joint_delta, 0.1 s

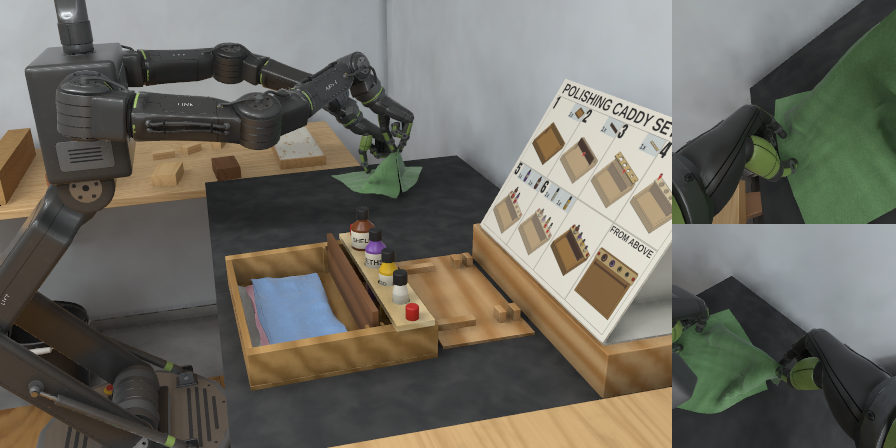R joints 81 9 -67 53 48 -71 42, 691 -51 119, -1 6 -100, 100 1 -1, 0, tips 16 47 123, 16 61 125, 6 45 63, -10 43 56, -22 42 51. L joints 88 17 -109 53 -108 44 -127, 700 124 15, 1 -5 -100, -100 -2 0, 22, tips 15 -21 124, 15 -72 125, 7 -44 74, -10 -40 66, -21 -39 60. Torso joints 370. Base. Camera 222 -1564 591, 19 90 -39, 97 -23 -5

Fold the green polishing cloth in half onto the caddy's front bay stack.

R500499500497500501499500t502516493i503480492m500500500r500500500l500500501 L495497500494500497498499t500500500i500500500m500500500r500500500l500500500 B500500500
